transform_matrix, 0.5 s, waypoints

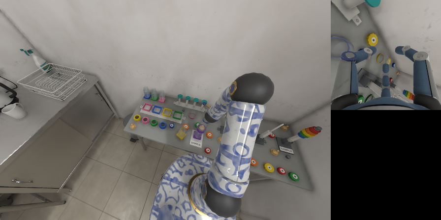R 602 -43 930, 76 -31 -57, 18 -75 64, 50, tips 0 -33 147, 29 17 147, -29 17 147. Base. Camera 10 174 1591, 56 19 -80, 32 -95 0
matrix: 0.630 0.178 0.756 0.602 0.588 -0.745 -0.314 -0.043 0.508 0.643 -0.574 0.930; gripper: 0.050; thumb: 0.000 -0.033 0.147; index: 0.029 0.017 0.147; middle: -0.029 0.017 0.147
base: 0.000 0.000 0.000

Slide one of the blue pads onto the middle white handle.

matrix: 0.505 0.692 0.517 0.604 0.833 -0.547 -0.082 -0.057 0.226 0.472 -0.852 0.908
